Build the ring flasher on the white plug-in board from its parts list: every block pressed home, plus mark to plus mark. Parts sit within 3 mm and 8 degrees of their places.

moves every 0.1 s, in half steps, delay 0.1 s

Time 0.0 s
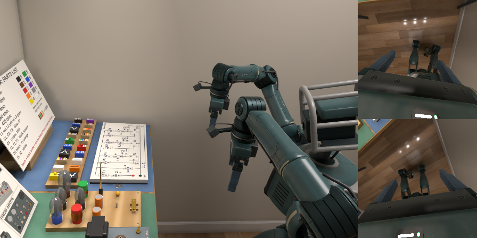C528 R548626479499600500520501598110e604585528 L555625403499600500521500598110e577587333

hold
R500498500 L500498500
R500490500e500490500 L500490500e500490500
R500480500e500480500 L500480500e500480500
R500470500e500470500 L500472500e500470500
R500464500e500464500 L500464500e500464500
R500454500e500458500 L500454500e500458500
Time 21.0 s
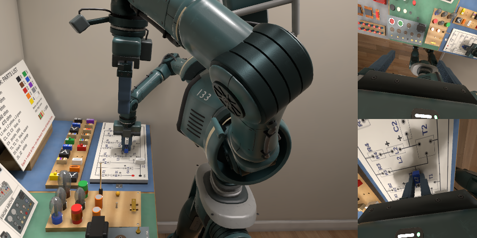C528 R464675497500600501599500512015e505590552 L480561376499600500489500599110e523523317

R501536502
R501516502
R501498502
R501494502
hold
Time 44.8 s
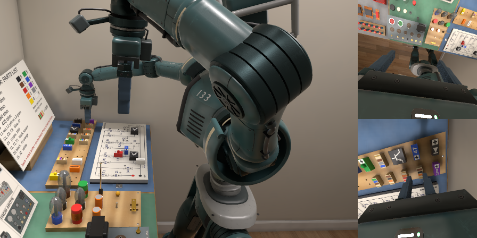C528 R412668541499600500488500599028e484592540 L480561376499600500489500599110e523524317

B535494500
B536495499
B526496499
hold
hold
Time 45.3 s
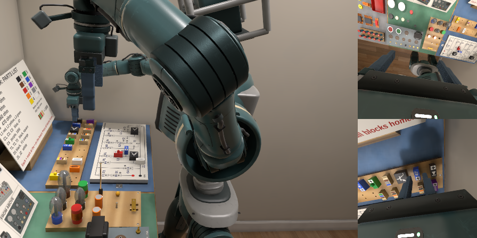C528 R396668541500600500489500599028e470592540 L464562377500600500489500599110e508524318

hold
hold
hold
hold
hold
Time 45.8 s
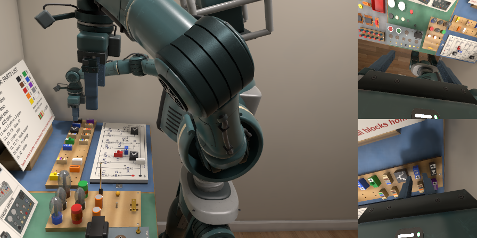C528 R397668541499600500489500599028e470592540 L466561377499600500489500599110e509524318

hold
hold
R499518498
R498534497
R501546497
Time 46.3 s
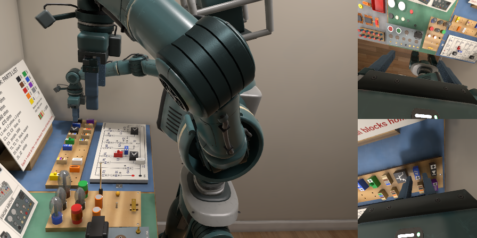C528 R397670541499600500489500599028e470593540 L466561377499600500489500599110e509524318

R500544500
R500532500
R499518498500500500472
hold
hold
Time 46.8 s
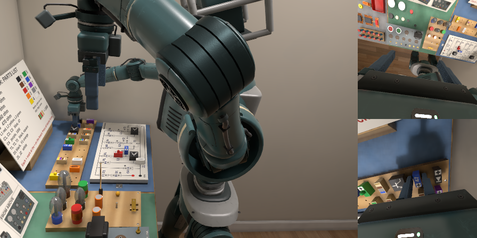C528 R397678541499600500489500599020e468597537 L466561377499600500489500599110e509524318

hold
hold
hold
R500494500
R500462500
R506428501500502500500
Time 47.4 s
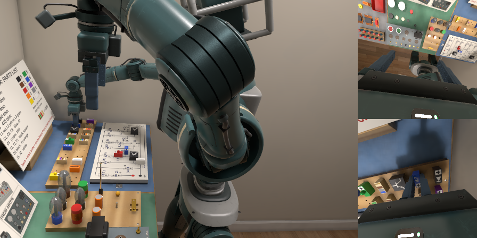C528 R397675541499600500488500599015e469596538 L466561377499600500489500599110e509524318

R532414506500522500500
R569420511500546500500
R607450514498572501500
R632478517497592499500
R644496517497604499500
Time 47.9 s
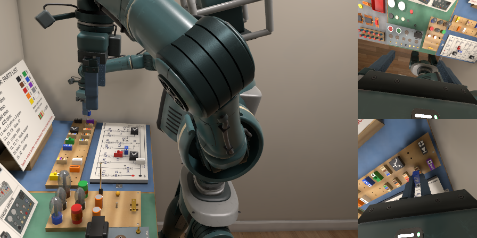C528 R413660543498600501526500597015e483587550 L466561377499600500489500599110e508524318

R644500517499608498500
R641502516499606498500
R640508517497602499500e617454512
R618524514497588499500e595466503
R589540509497572499500
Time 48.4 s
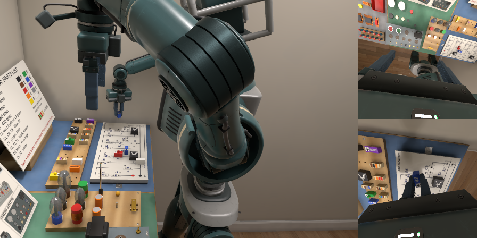C528 R452662548498600500595502530015e520574559 L466561377499600500489500599110e509524318

R548550505499542498500
R518552503
R501534502500502500500
hold
R500500500
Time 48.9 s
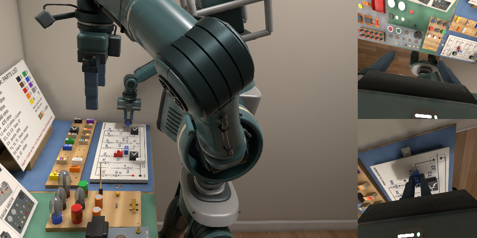C528 R458671549499600500599501512015e520574559 L466561377499600500489500599110e509524318

hold
hold
R500504500502500499500
R501510497
R501514497
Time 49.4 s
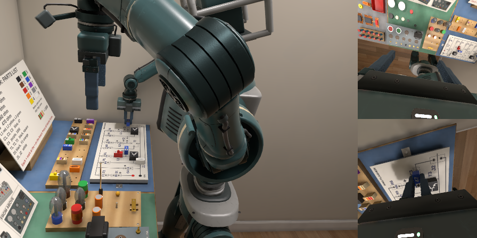C528 R459671549499600501599501512015e520574559 L466561377499600500489500599110e509524318

R500518500
R501526502
R502536499
R502540499
R502538499
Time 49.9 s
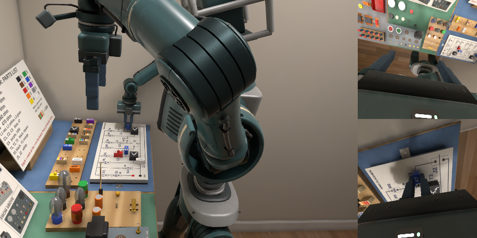C528 R458676549499600501599501512015e517575559 L466561376499600500489500599110e509524318

R502520499
R502496499
R501492497
hold
hold
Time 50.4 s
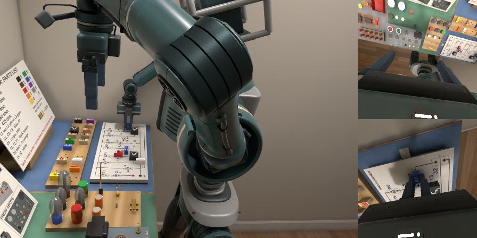C528 R458677549499600501599501512015e517575559 L465561377499600500489500599110e509524318

hold
R501492497499500498510
hold
R500494500500500500500
hold
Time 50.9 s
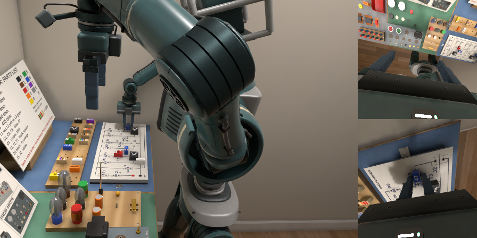C528 R459676549500600501599500512025e517575559 L466561377499600500489500599110e509524318

R498496501
R497468499
R488440500500500500523
R451442505
R408462509
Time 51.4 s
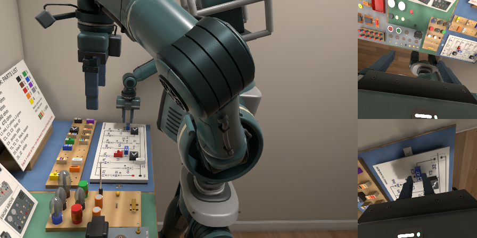C528 R457668549499600501599501512029e520574559 L466561377499600500489500599110e509524318

R381482510
R373494513
R373502513
R377504512e395534470
R392514510e405526464
